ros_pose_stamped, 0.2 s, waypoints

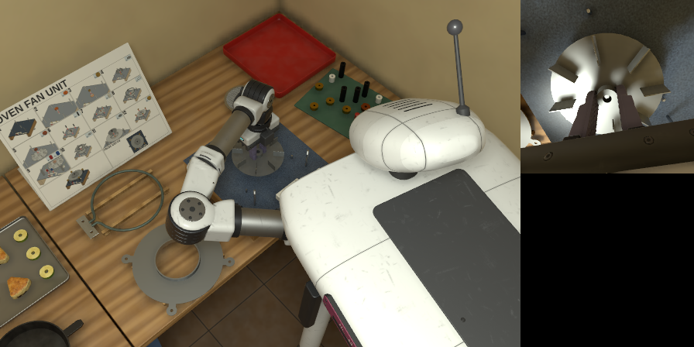R 602 55 121, 0 0 -100, 26 -96 0, 25. Base. Camera -189 450 1311, 50 -26 -83, -45 -89 0
pose: {position: {x: 0.6018, y: 0.0547, z: 0.1207}, orientation: {x: -0.991, y: -0.133, z: 0.000, w: 0.001}}
gripper: {position: 0.0252}
base: {forward: 0.0000, left: 0.0000, turn_left: 0.000}

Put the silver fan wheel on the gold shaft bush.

pose: {position: {x: 0.6017, y: 0.0547, z: 0.1147}, orientation: {x: -0.991, y: -0.133, z: 0.000, w: 0.001}}
gripper: {position: 0.0000}
base: {forward: -0.0002, left: 0.0001, turn_left: 0.000}
